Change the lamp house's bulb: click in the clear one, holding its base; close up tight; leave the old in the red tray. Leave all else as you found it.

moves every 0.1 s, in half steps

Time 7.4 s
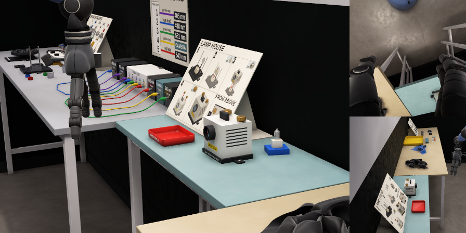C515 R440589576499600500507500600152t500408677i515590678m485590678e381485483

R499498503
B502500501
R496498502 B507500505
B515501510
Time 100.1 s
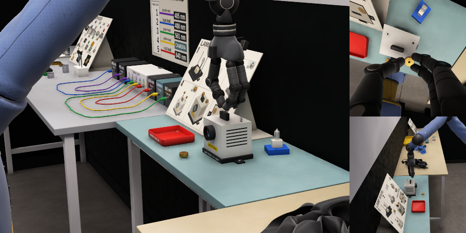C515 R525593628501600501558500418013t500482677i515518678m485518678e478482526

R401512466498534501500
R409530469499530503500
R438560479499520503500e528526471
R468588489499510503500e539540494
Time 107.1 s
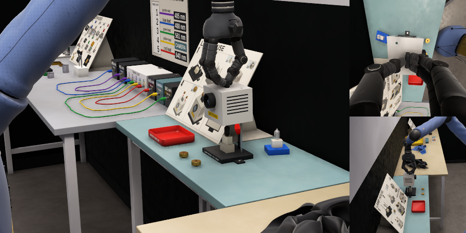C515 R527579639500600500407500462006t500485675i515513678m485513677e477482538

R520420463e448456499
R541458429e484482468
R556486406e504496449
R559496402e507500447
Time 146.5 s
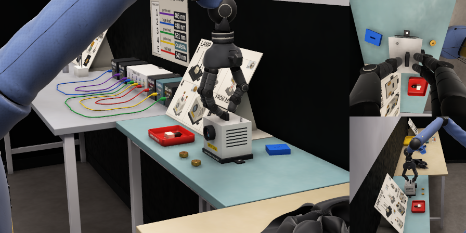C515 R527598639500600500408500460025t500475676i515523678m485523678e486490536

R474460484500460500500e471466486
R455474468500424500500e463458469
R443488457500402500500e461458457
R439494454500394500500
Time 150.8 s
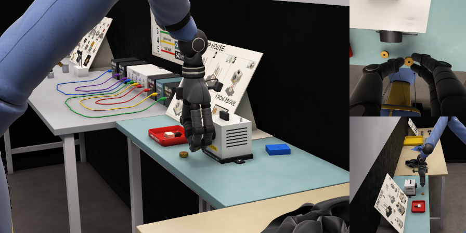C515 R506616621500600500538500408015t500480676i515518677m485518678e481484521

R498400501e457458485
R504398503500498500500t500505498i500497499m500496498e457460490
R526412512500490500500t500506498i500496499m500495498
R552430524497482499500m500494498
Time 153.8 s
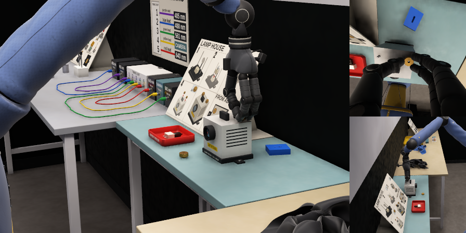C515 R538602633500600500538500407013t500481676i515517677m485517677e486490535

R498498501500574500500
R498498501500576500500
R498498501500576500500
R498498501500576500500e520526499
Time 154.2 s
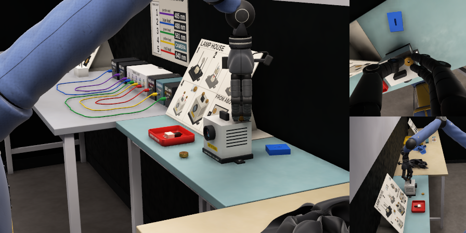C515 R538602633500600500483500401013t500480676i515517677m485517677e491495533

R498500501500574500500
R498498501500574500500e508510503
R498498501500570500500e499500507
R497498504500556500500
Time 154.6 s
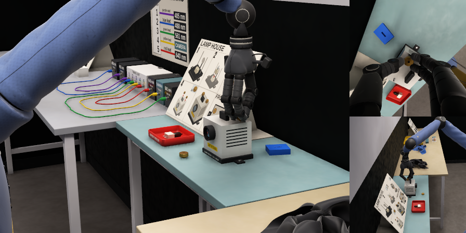C515 R538602633500600500435500424013t500480676i515517677m485517677e492497533

R499498503500540500500
R498500501500520500500
R496498502500506500500
hold
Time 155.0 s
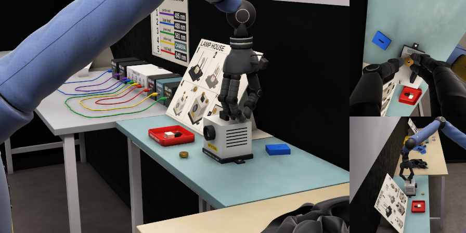C515 R538602633500600500422500438013t500481676i515517677m485517677e493498533

hold
Rt500505498i500497499m500497499
Rt500502500i500499500m500499500
Rt500499500i500501500m500501500
Rt500498500i500502500m500502500
Rt500497500i500503500m500503500
hold
Rt500499500
R498498501i500501500
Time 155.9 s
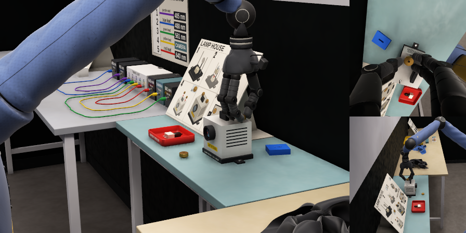C515 R538602633500600500422500438020t500477676i515520678m485520678e493498533

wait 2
R498496501i500501500m500501500
R498486501
R498476501t500499500i500501500m500502500e492488506
R496474502i500501500e486482507
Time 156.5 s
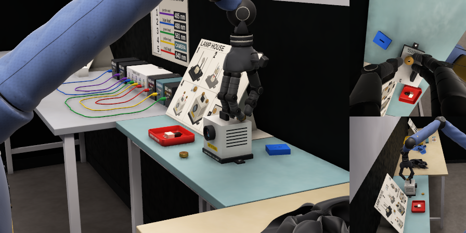C515 R539601633500600500422500437021t500477676i515521678m485521678e492497533

R496478502e484482508
R498486501e490492507
Re500500504
hold
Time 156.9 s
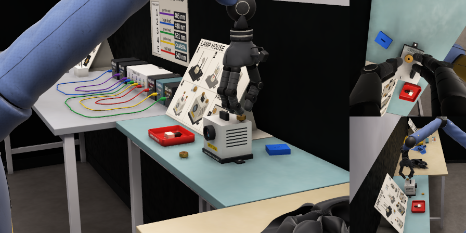C515 R539597633500600500422500438023t500476676i515522678m485522678e489494534

hold
R496498502500458500500t500504500i500496500m500497500
R495498503500414500500m500496500
R495496503499396498500t500504500i500496500m500496500e470470517
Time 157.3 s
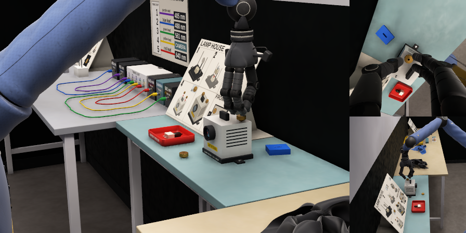C515 R539598633500600500445500417018t500479676i515519678m485520678e487492535

R495496503499396498500t500504500i500496500m500496500
R495496503500392500500t500504500i500496500m500496500
R496498500500392500500t500504500i500496500m500496500
R496498500500392500500t500504500i500496500m500496500
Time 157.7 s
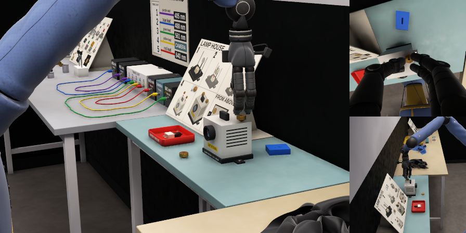C515 R538598633500600500520500402009t500484676i515515678m485516678e480484538

R496496500500390500500t500504500i500496500m500496500e463468520
R496496500499390498500t500504500i500496500m500496500
R495496498499392498500t500504500i500495500m500496500
R495498498500390500500t500504500i500495500m500496500
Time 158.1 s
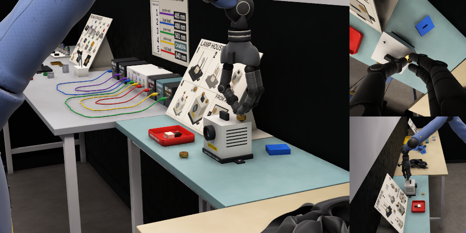C515 R537598633500600499585500448000t500489676i515510678m485511678e471477543

R497496499500390500500t500503500m500496500
R499500498500404500500t500503499i500497499m500497499
R497510499500446500500t500510496i500493497m500492497
R497520499t500516492i500488494m500488494
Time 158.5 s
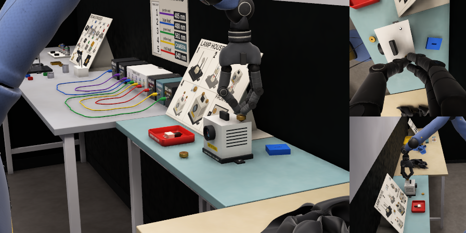C515 R537599633500600500599500510000t500493676i515506677m485507677e465473547

R498514501t500516492i500487494m500488495
R499508503500514500500t500515492m500489495
R502508504500554500500
R502508504502592499500
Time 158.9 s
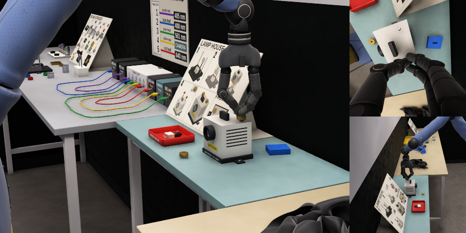C515 R537599633500600500600500495000t500495674i515504676m485505676e467475545

R502508504502608499500t500513494
R500508504500612500500t500511494i500491496m500492496
R500508504500612500500t500512494
R500508504500612500500t500513494i500490496m500491496e560554477
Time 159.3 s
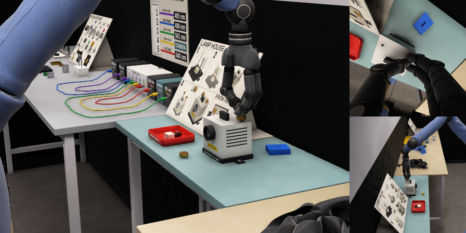C515 R538599633500600500566501425000t500495674i515504676m485505676e476481540

R502508504500612500500m500490496e564560475
R501508502500610500500t500514493i500489495
R501508502500604500500m500489495
R501508502500596500500
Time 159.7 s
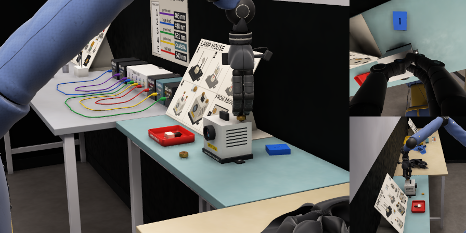C515 R538599633500600501493501400000t500496674i515504676m485505676e486490535

R500508500498592501500e522526500
R500508500498594501500e519522502
R500508500500600500500e525530497
R499508498500604500500
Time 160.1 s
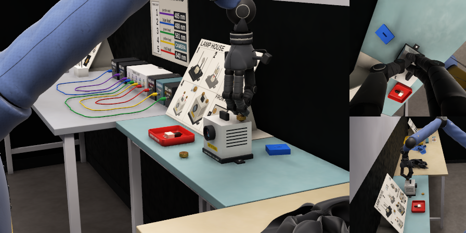C515 R539599633500600500431500428000t500496674i515504676m485505676e490495533

R499508498500604500500
R499508498500604500500
R497508499501604502500
R497508499501602502500e525532497
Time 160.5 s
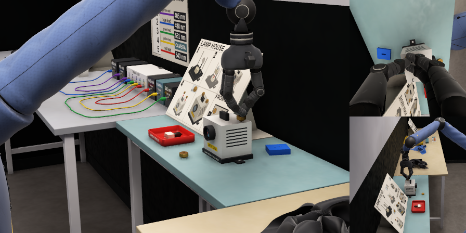C515 R539599633500600501400500495000t500496674i515504676m485505676e495502531

R497508499498604501500e521530498
R495508498498602501500e521532498
R495508498501602502500e520530495
R495508498501598502500e513520496
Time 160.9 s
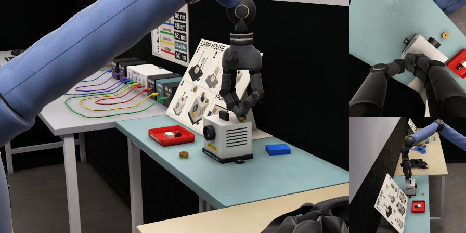C515 R539599632500600500423500564000t500496674i515504676m485505676e498506530

R495508498501592502500e510514497
R494508501500588500500e500500500
R494508501500590500500e502506499
R494508501500588500500e510518497
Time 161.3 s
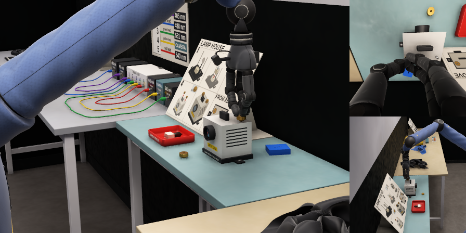C515 R538599632500600500478500598000t500496674i515504676m485505676e498505530

R495508503503588501500e504506498
R495508503503588501500e504502498
R495508503500588500500e513516498
R495508504500590500500e511516499
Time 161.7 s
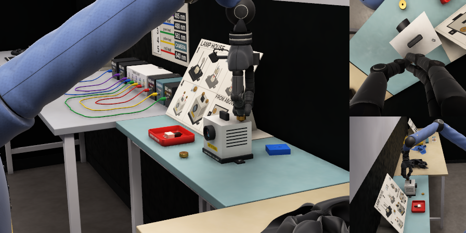C515 R538599632500600500540500591000t500496674i515504676m485505676e499506530

R495508504502590499500e501502502
R495508504502588499500e504508500
R495508504502592499500e516524497
R498508505503596501500e521530497
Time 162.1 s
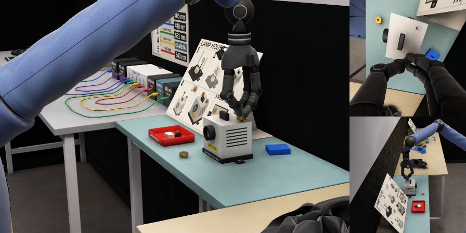C515 R537599632500600500588500548000t500496674i515504676m485505676e499506530

R498508505500584500500e516526501
R497508504500548500500e512518501
Rt500511495i500491497m500492497
Rt500507497i500494498m500495498
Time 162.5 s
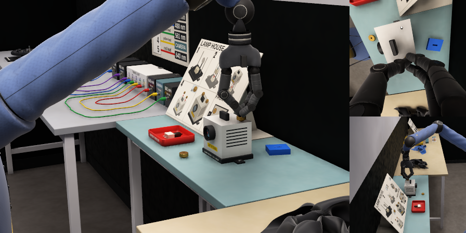C515 R537599632500600500599500512000t500496674i515504676m485505676e500508530

hold
R497504504t500508496i500493497m500494497
R497492504t500509496m500493497e495492503
R498486501500486500500i500492497e487480504
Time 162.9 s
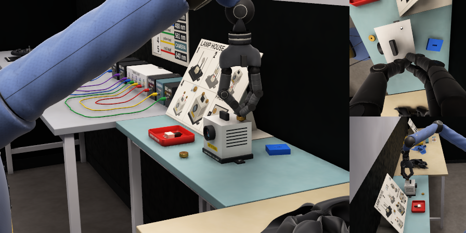C515 R537599633500600500599500512000t500495674i515504677m485505676e500507530

R497486499499450498500t500511495m500492497e486478503
R496490497499418498500i500491496m500492496e487480502
R499496498500406500500t500512494i500490495m500491496e486480503
R500498500500402500500t500513493i500489495m500490495
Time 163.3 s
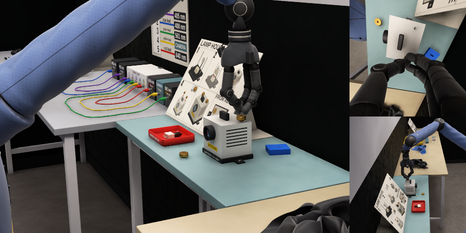C515 R538598632500600500580500560000t500495675i515505677m485505676e496502530

R498496501500400500500t500514493m500489495
R497498499500398500500i500488494e484478508
R500498500499400498500t500512494i500490495m500491496
R500496500499400498500t500506497i500495498m500496498
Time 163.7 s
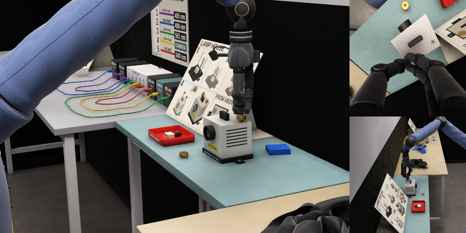C515 R538598632500600500518500598000t500496675i515504677m485505676e492496531

R498496501498400501500t500500499i500499500m500501500e480476514
R501498502500398500500t500497501i500501501m500502501
R499498503499398498500t500498500i500501500e474472515
R501498502499396498500i500501500
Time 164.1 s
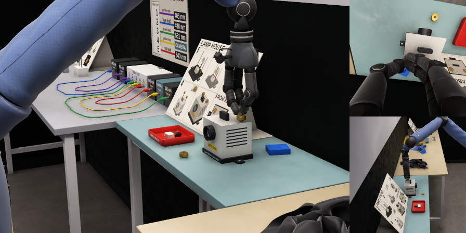C515 R539598632500600500447500585000t500493675i515506677m485507677e487490534

R497496504500394500500e470472521
R499496503500394500500
R497496504499394498500
R498498505499390498500e468472525
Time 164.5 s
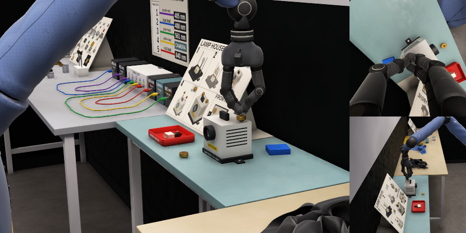C515 R539598632500600500402500522000t500493675i515506677m485507677e479484538

R498498505500390500500
R497496504500392500500
R496496502500390500500m500499500e463474525
R495498503500386500500
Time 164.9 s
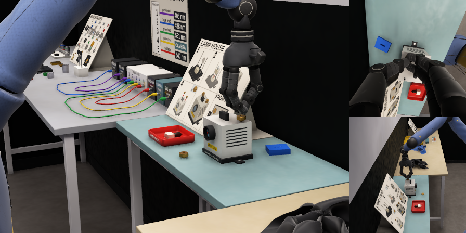C515 R539598633499600499418499443000t500493675i515506677m485507677e471477543

R495496503501390497500
R495498503501396497500
R496496502500402500500t500501500
R496498502500404500500i500499500e486494518
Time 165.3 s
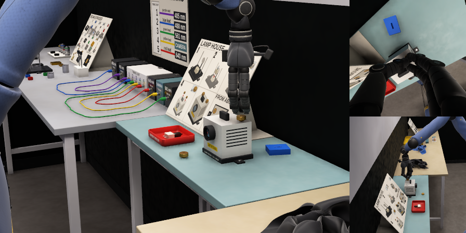C515 R538598633500600500482500402000t500493675i515506677m485506677e463472549

R496496502500406500500e499500503
R495498498500404500500e505504497
R496498500500404500500e506504499
R494498501499404498500e504504500
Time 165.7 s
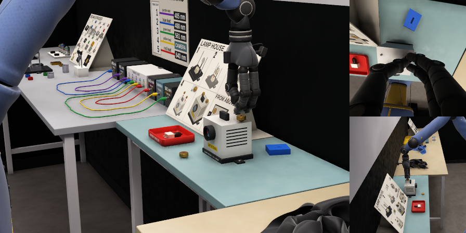C515 R538598633500600500551500414000t500493675i515506678m485506677e462471549

R494498501499404498500e505504502
R496498500500404500500e507504501
R499496498500406500500e507504501
R499498498500404500500e507506501
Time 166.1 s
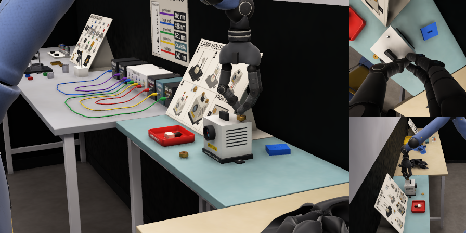C515 R537598633500600500592500460000t500493675i515506678m485506677e462471548

R497500499499410498500e507506501
R496508502499444498500
R496518502500480500500
R496514502
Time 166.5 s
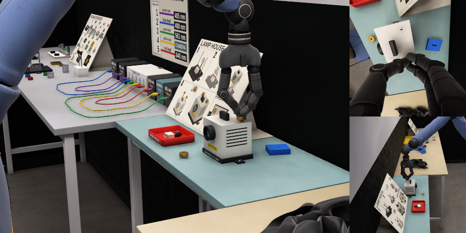C515 R537599633500600501599500511000t500493675i515505677m485506677e462471548

R498510501498508501500t500504499i500497499m500498499
R498510501498548501500t500511496i500492497m500492497
R497510504500590500500t500517492i500487494m500487494
R499510503500612500500
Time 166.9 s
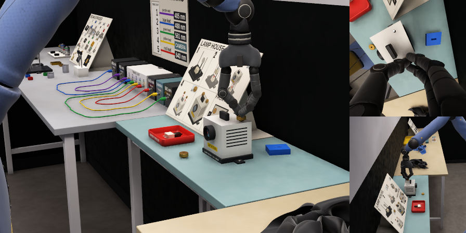C515 R537599633500600500598500479000t500495675i515504677m485505677e466474546

R499510503500614500500m500489495
R499508503500612500500
R499508503500612500500
R499508503500612500500t500514493i500489495
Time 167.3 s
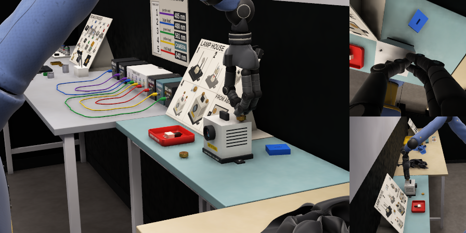C515 R538599633500600500551500414000t500496674i515504677m485505677e475480541

R499508503500612500500
R501508502500612500500
R501508502500610500500
R500508500500608500500t500513493
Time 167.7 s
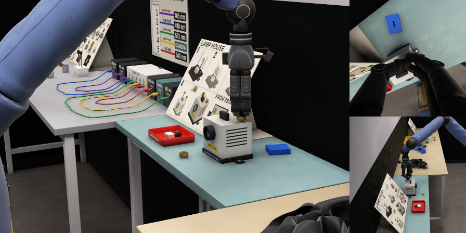C515 R538599633500600500472500404000t500496674i515504677m485505677e484488537

R500508500500606500500e535538489
R500508500500608500500e533538490
R498508501500606500500e533538490
R498508501500604500500t500514493e533540490
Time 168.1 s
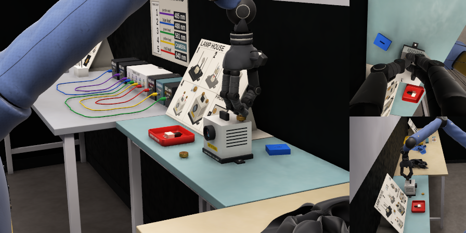C515 R539600633500600500413500450000t500496674i515504677m485505676e490494534

R498508501500604500500e531538491
R497508499500604500500e530538492
R497508499501604502500t500513493e528538493
R497508499501602502500e526536494
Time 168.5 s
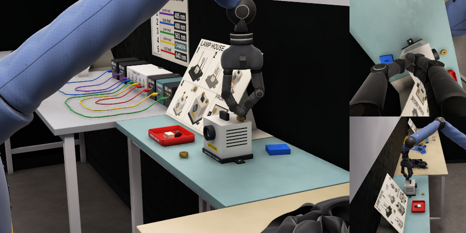C515 R539600632500600500403500524000t500496674i515504676m485505677e495500531

R496508500500602500500e526534494
R496508500500600500500t500514493m500489495e524534495
R496508500500594500500i500489495e522532494
R496508500500590500500e514522497
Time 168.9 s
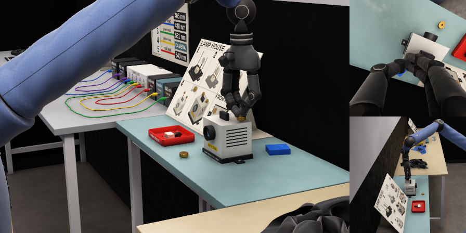C515 R539600632500600500442500581000t500496674i515504676m485505677e498506530

R496508502501588502500e502504499
R495508503501588502500e504506498
R495508503500588500500e510516497
R495508503502588499500e502502499
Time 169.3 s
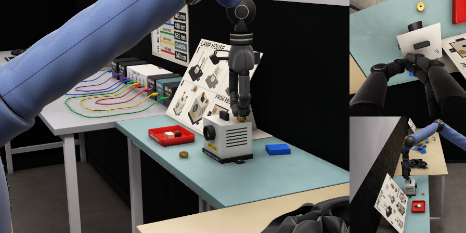C515 R538600632500600500502500600000t500496674i515504676m485505676e499506530

R495508503502588499500e502502499
R495508504500588500500e513518498
R495508504500588500500e509514500
R495508504502588499500e500502500
